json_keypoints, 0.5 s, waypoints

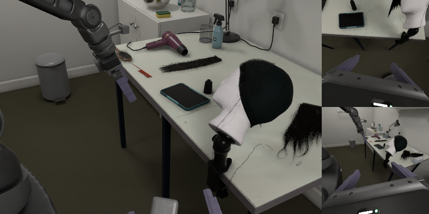R 329 -187 334, 43 79 -44, 90 -33 29, 110. L 476 375 229, 39 -3 -92, -17 -98 -4, 110. Camera 173 -464 721, 38 75 -54, 89 -45 0
{"right": {"points": [277.2, -282.1, 386.4, 270.1, -165.8, 315.2, 387.0, -208.4, 352.8]}, "left": {"points": [428.8, 378.5, 339.5, 464.6, 311.0, 226.4, 486.8, 439.0, 231.8]}}

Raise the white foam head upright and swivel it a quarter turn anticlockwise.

{"right": {"points": [278.3, -282.1, 386.1, 271.1, -165.8, 315.0, 388.1, -208.3, 352.5]}, "left": {"points": [590.1, 343.3, 268.0, 588.7, 227.9, 195.1, 645.7, 332.9, 143.8]}}
